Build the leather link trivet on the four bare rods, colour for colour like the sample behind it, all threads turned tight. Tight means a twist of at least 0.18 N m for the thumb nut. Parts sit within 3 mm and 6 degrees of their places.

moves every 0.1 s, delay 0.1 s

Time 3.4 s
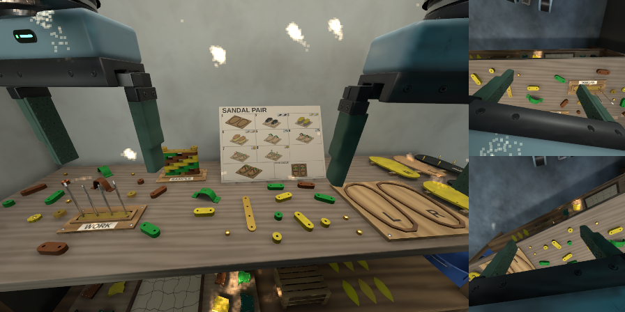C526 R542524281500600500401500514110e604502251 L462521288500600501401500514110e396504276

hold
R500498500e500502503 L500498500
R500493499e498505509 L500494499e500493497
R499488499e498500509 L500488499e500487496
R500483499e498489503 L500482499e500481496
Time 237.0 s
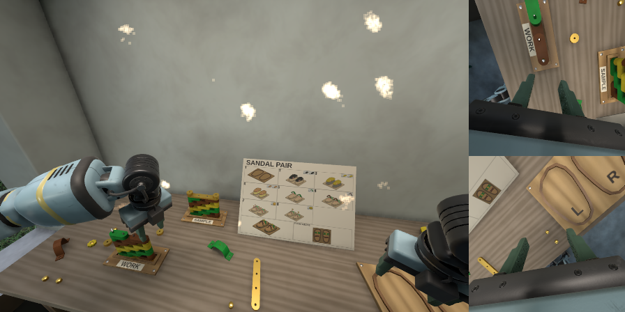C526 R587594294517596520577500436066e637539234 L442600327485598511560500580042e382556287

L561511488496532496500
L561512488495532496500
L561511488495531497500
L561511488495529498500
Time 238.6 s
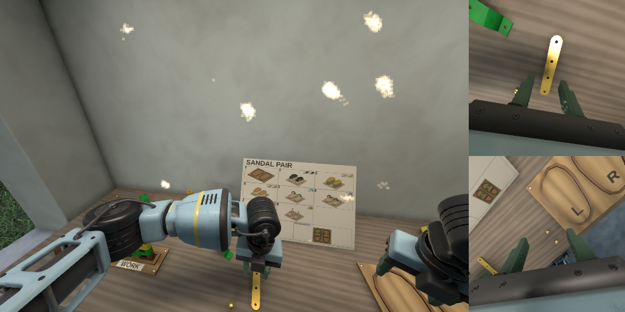C526 R587594293517596520577500436066e637538234 L515624314500600500599500484042e438569305

hold
L501506502500499500500
L503512502
L503517502500499500500
L503518502500498500500
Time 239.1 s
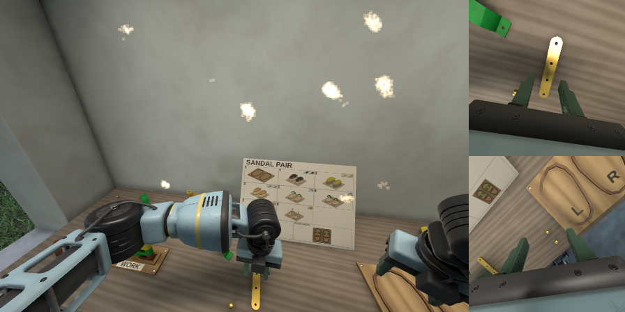C526 R587594293517596520577500436066e637539234 L515626314500600500599500485042e438570305

L501518501
L501516500
L501512500
L500508500
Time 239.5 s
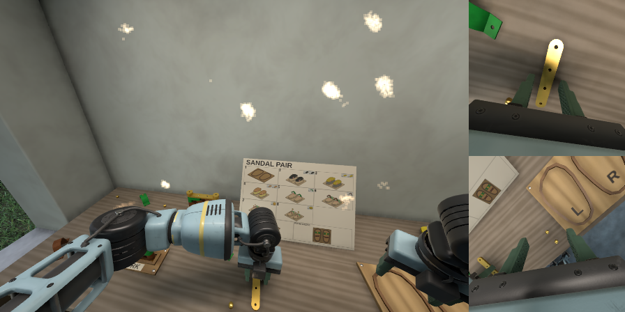C526 R587594293517596520577500436066e637539234 L516634315500600500599500486042e440575304

L500504500
hold
L500500500
hold
L500500500500500500460
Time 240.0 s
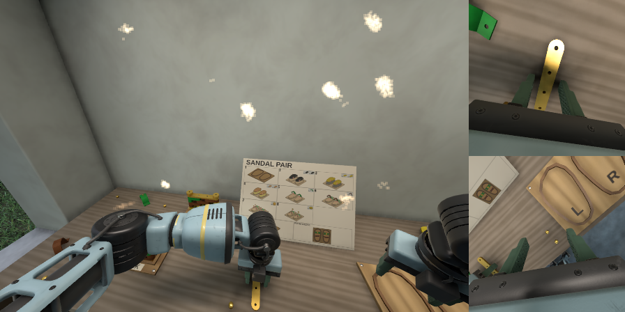C526 R587594293517596520577500436066e637538234 L516636315500600500599500486042e440575303

L500500500500500500460
L500500500500500500463
hold
L500498500
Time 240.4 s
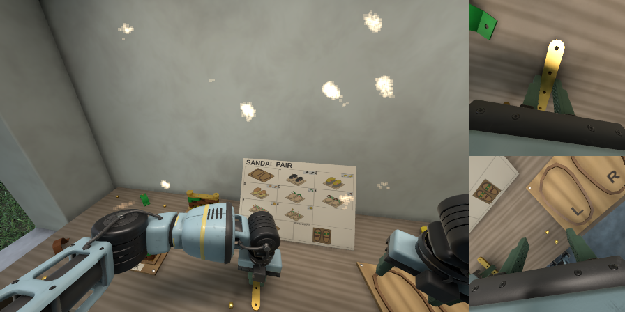C526 R587594293517596520577500436066e637539234 L516636315500600500599500486021e440575303

L500489500
L499478500500501500500
L494466501500505500500
L487457502499510499500
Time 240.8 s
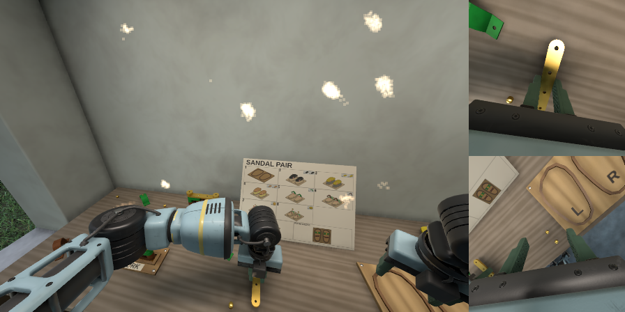C526 R587594293517596520577500436066e637538234 L515627315500600500599500483021e438571305

L469459504499516498500
L453466506499522498500
L444471507498527498500
L443473506498530498500
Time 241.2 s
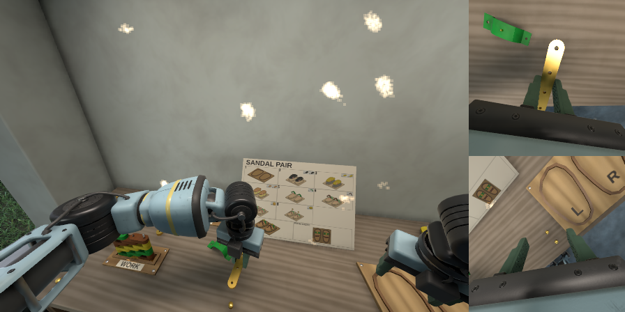C526 R587594293517596520577500436066e637539234 L501613316503600500591497459021e426565305

L442475506498532498500
L441477506497533498500
L440481507497533498500
L439484508497533498500
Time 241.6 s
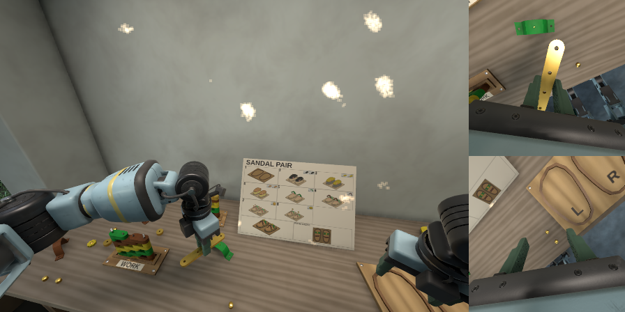C526 R587594293517596520577500436066e637539234 L472602319505600494557493418021e397558297

L438488507496533499500e458491475
L438491507497532499500e462491474
L438494507497530500500
L439498507497527500500
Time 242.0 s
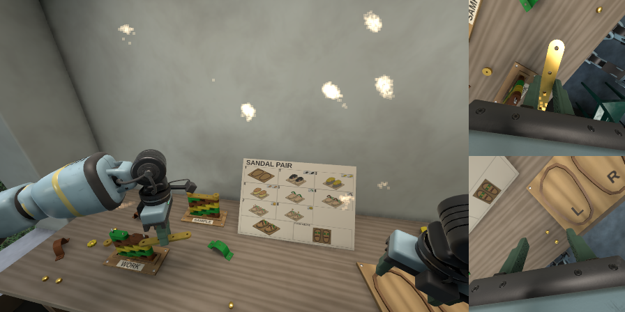C526 R587594293517596520577500436066e637539234 L445598322502599489513488402021e380556285

L444500507498522500500
L450503506498517500500
L459506505499510500500
L467507504
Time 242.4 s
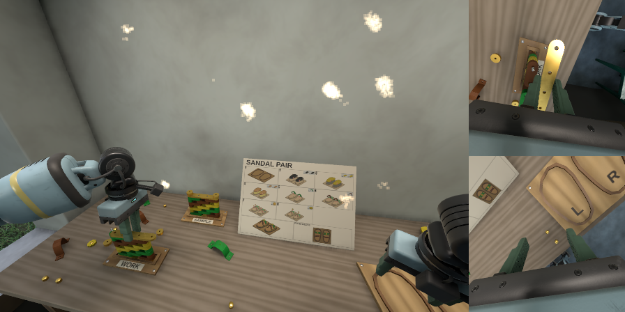C526 R587594293517596520577500436066e637539234 L423599324499599486488486402021e371556276

L476507503500501500500
L483506502
L492503501
L498500500
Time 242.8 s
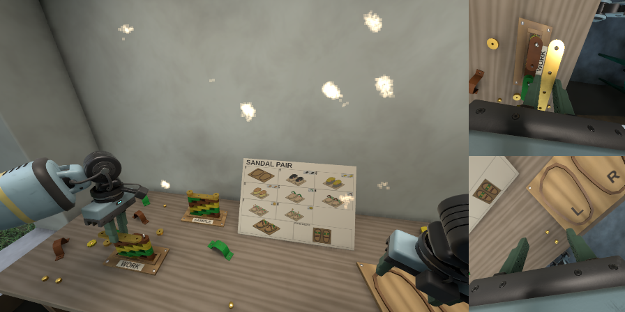C526 R587594293517596520577500436066e637539234 L415602325499599486487486402021e368556272

hold
hold
L500500501
L501500504
L501500506500501500500
